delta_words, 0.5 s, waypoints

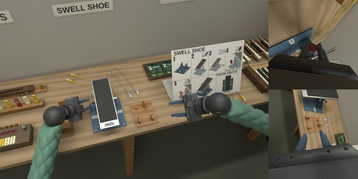R 190 731 500, -68 66 33, -21 -60 77, 43. L -227 811 581, 44 56 70, -18 -71 68, 29. Base. Camera 881, 1 77 64, 100 -2 0

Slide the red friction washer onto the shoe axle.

R right 0 tipaway 0 L right 11 down 1 away 3 close 29 B500500500
